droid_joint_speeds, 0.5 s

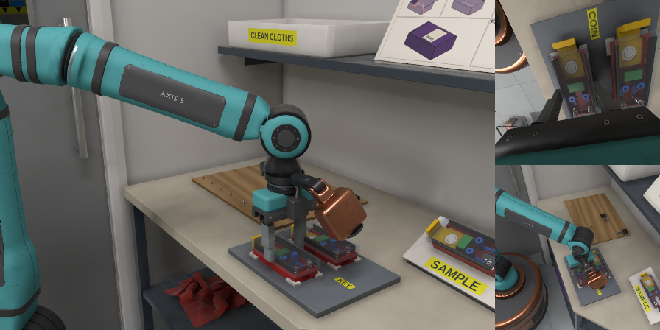R joints 37 -5 115 0 70 54, 481 -318 45, 0 0 -100, 100 -2 0, 58. Camera -48 -973 482, 54 78 -31, 82 -57 -2

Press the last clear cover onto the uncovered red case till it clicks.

[0.00, 0.01, 0.03, 0.00, -0.04, 0.00, 0.58]
